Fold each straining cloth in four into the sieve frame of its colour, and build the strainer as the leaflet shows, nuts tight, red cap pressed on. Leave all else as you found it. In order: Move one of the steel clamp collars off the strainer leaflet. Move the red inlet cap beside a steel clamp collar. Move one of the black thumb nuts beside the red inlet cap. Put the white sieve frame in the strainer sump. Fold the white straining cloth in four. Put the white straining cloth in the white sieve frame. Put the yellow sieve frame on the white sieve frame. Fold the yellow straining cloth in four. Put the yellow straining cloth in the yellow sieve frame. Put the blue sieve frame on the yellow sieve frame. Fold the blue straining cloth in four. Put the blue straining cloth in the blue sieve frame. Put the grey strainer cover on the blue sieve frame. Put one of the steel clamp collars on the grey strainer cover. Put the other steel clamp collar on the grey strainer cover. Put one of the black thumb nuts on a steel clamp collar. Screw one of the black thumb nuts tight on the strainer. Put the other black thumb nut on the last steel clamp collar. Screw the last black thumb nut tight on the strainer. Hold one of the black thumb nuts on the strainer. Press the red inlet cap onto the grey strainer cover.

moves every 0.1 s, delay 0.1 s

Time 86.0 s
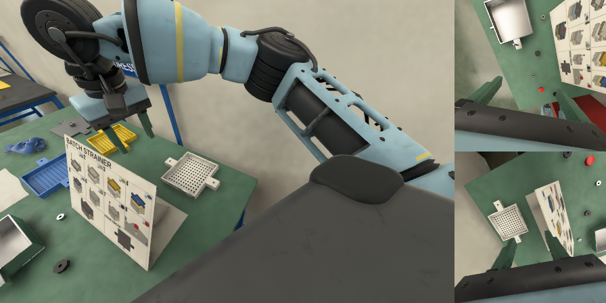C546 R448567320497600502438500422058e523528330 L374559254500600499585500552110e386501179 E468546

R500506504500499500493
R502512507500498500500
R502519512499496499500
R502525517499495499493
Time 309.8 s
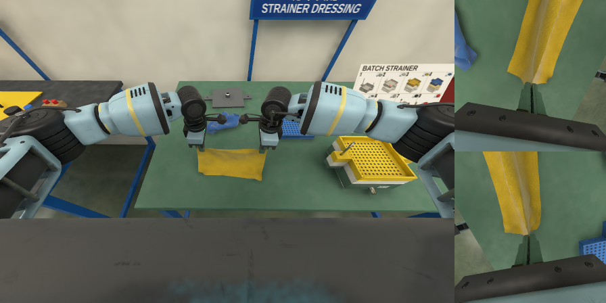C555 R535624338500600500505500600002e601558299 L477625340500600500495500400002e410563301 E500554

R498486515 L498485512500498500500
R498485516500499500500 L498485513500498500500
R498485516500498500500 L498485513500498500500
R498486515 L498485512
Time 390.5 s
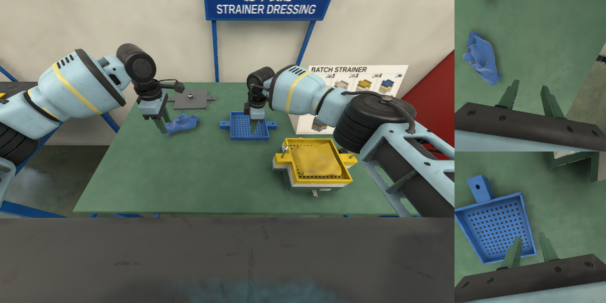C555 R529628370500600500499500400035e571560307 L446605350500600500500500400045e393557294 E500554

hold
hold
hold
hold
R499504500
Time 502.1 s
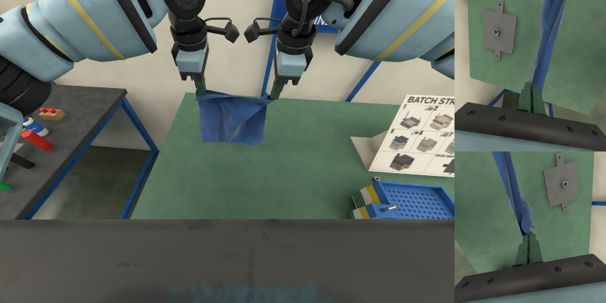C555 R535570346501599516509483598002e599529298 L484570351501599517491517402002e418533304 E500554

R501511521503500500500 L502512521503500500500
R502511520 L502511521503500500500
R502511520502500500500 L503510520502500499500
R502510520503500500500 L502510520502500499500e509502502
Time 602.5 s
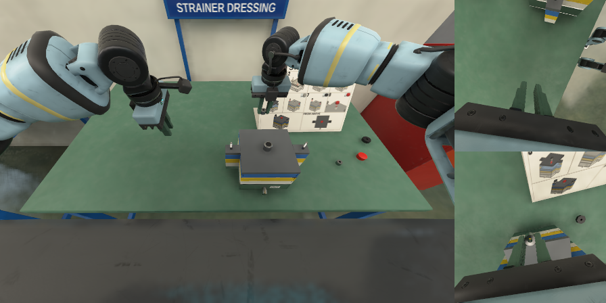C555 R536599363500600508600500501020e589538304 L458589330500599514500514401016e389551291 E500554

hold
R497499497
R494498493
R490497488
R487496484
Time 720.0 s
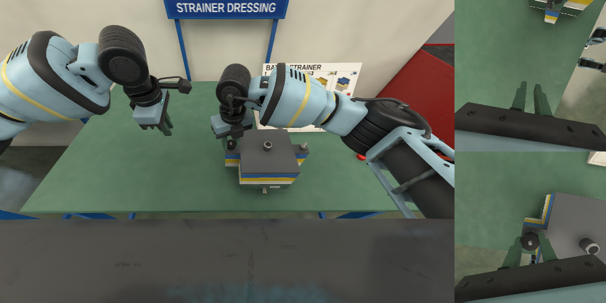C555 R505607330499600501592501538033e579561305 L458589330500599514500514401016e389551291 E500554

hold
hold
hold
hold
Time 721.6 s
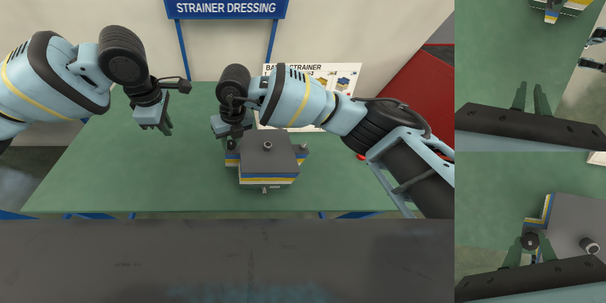C555 R505607330499600501593500537033e578561306 L458589330500599514500514401016e389551291 E500554

R501499500500508500500
R501499500499509500500
R501499500499509499500
R501498500500509499500
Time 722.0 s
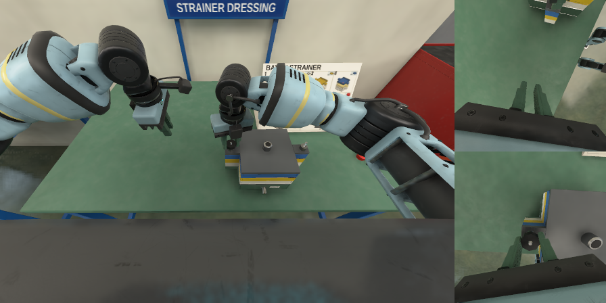C555 R505607330499600501597500526033e578561306 L458589330500599514500514401016e389551291 E500554

R501498500500509500500
R501499500500508500500
R501499500500508500500
R501499500500509500500
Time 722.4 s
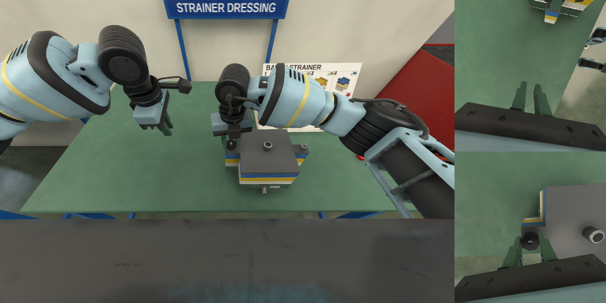C555 R505607330499600501599500515033e578561306 L458589330500599514500514401016e389551291 E500554

R501499500500509500500
R501499500500509500500
R501498500500509500500
R501498500500509500500
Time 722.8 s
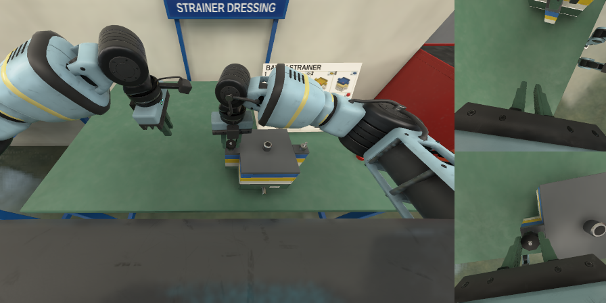C555 R505607330499600501600501505033e578562305 L458589330500599514500514401016e389551291 E500554

R501498500500508500500
R501498500500507500500
hold
hold
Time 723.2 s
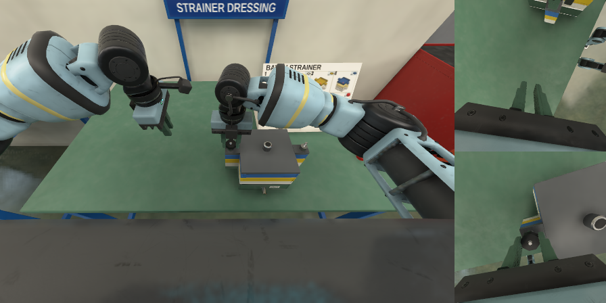C555 R505607330499600501600501495033e578562305 L458589330500599514500514401016e389551291 E500554

hold
hold
hold
hold
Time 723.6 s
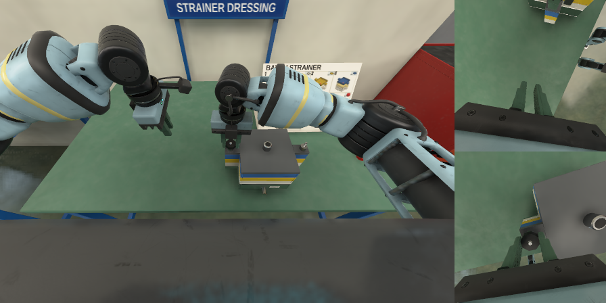C555 R505607330499600501600501495033e578562305 L458589330500599514500514401016e389551291 E500554

hold
hold
hold
hold
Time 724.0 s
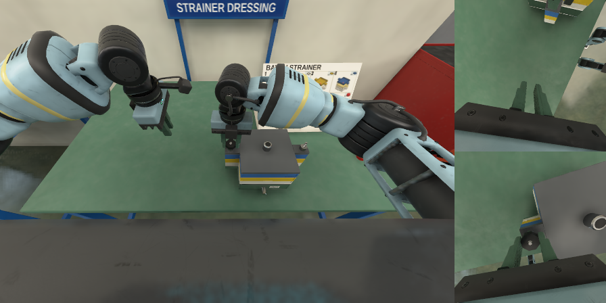C555 R505607330499600501600501495033e578562305 L458589330500599514500514401016e389551291 E500554

hold
R501498499
hold
hold
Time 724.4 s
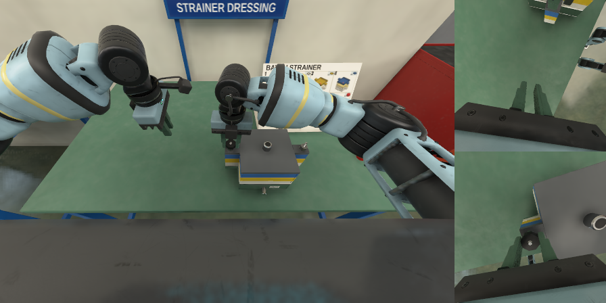C555 R505607330499600501600501495033e578562305 L458589330500599514500514401016e389551291 E500554

hold
hold
hold
hold
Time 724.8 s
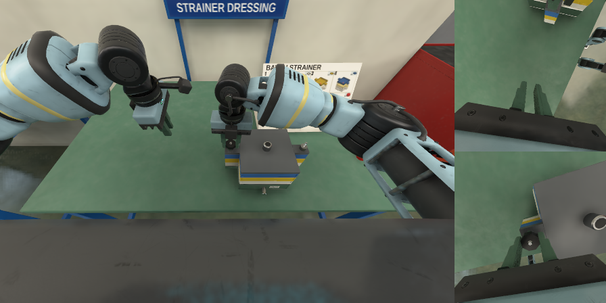C555 R505607330499600501600501495033e578562305 L458589330500599514500514401016e389551291 E500554

hold
hold
hold
hold
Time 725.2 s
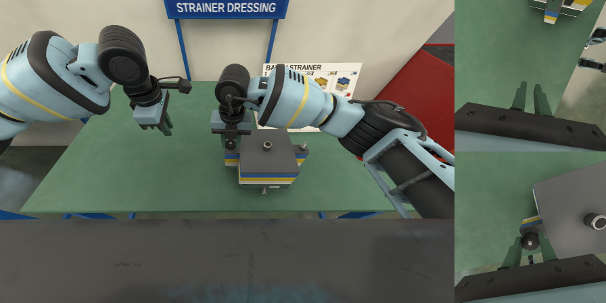C555 R505607330499600501600501495033e578562305 L458589330500599514500514401016e389551291 E500554

hold
hold
hold
hold
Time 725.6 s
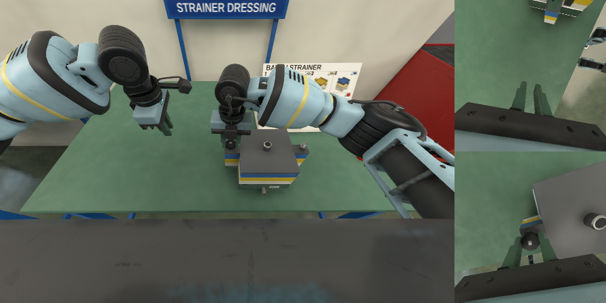C555 R505607330499600501600501495033e578562305 L458589330500599514500514401016e389551291 E500554

hold
hold
hold
hold
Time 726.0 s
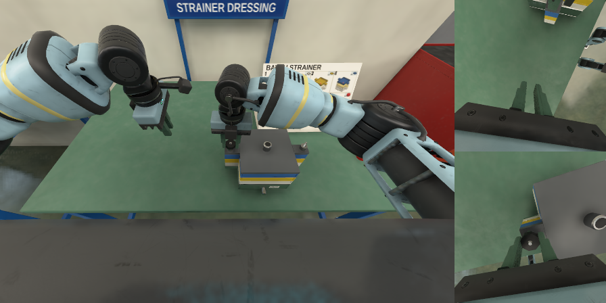C555 R505607330499600501600501495033e578562305 L458589330500599514500514401016e389551291 E500554

hold
hold
hold
hold
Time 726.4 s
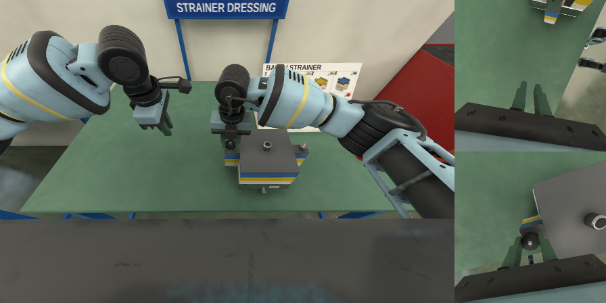C555 R505607330499600501600501495033e578562305 L458589330500599514500514401016e389551291 E500554

hold
hold
hold
hold
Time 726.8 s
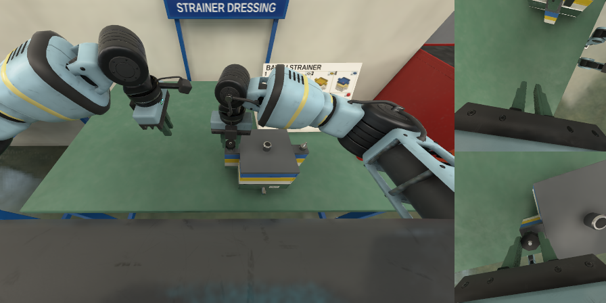C555 R505607330499600501600501495033e578562305 L458589330500599514500514401016e389551291 E500554

hold
hold
hold
hold
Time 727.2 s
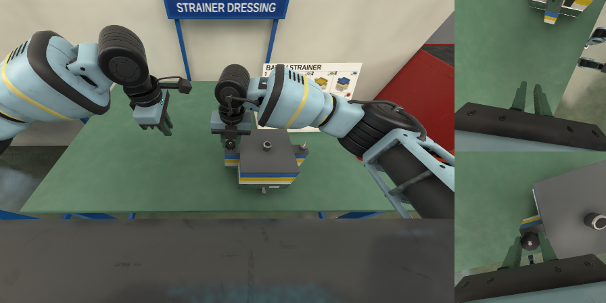C555 R505607330499600501600501495033e578562305 L458589330500599514500514401016e389551291 E500554

hold
hold
hold
hold
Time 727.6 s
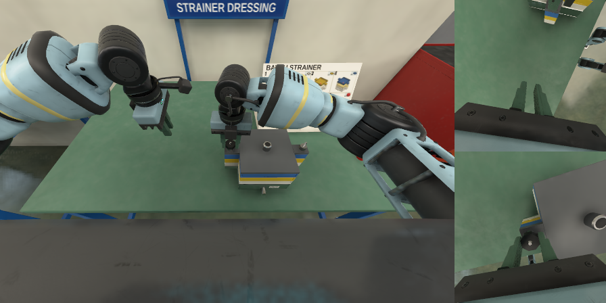C555 R505607330499600501600501495033e578562305 L458589330500599514500514401016e389551291 E500554

hold
hold
hold
hold
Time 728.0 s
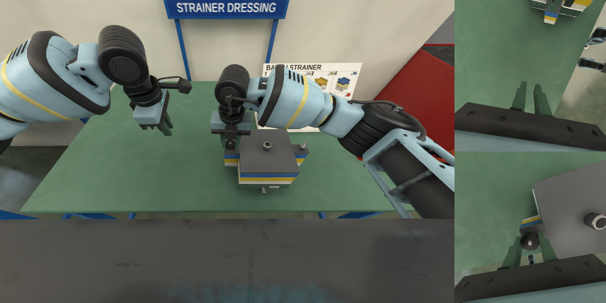C555 R505607330499600501600501495033e578562305 L458589330500599514500514401016e389551291 E500554

R503497500500506499500
R503497500500511499500
R503497500500513500500
R503497500500514500500
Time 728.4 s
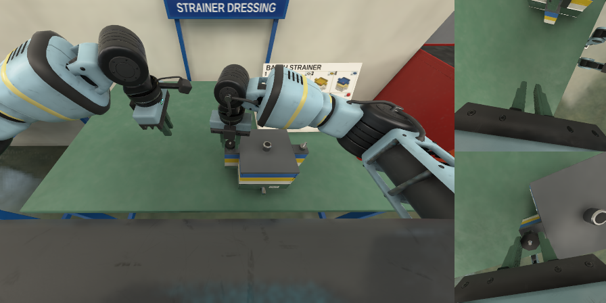C555 R505607330500600501599500486033e578562305 L458589330500599514500514401016e389551291 E500554

R503497500500514500500
R503497500500514499500
R503498500500511499500
R503498500500508499500
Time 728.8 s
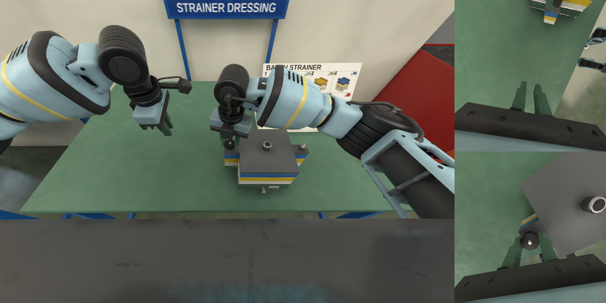C555 R505607330500600501595500467033e577563305 L458589330500599514500514401016e389551291 E500554

R503498500500506500500
R503498500500505500500
R504498500500506500500
R504498500500506499500
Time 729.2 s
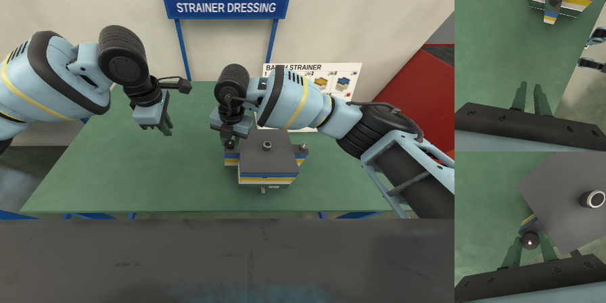C555 R505607330499600501593501462034e577563305 L458589330500599514500514401016e389551291 E500554

R504498500500509499500
R503498500500512499500
R504499500500510499500
R504499500500507499500
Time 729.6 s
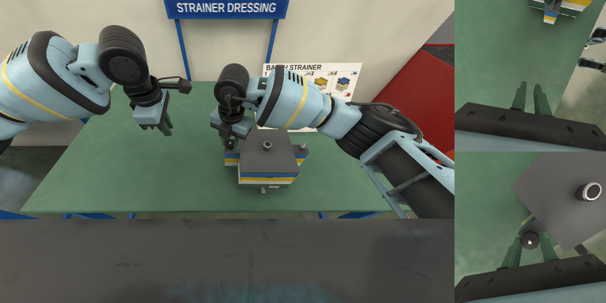C555 R505607330500600501587501451034e577563305 L458589330500599514500514401016e389551291 E500554

R504499499500506499500
R504499499500506499500
R504500499499506499500
R504500499499506499500
